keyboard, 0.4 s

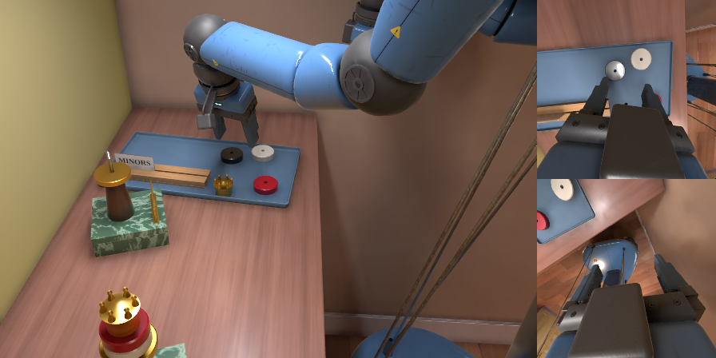R 181 415 901, -8 100 3, 38 0 93, 94. L -58 480 810, 15 94 31, 90 0 -43, 60. Camera 561, 0 58 81, 100 -1 0

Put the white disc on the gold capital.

L> d41 f28 w37 e2
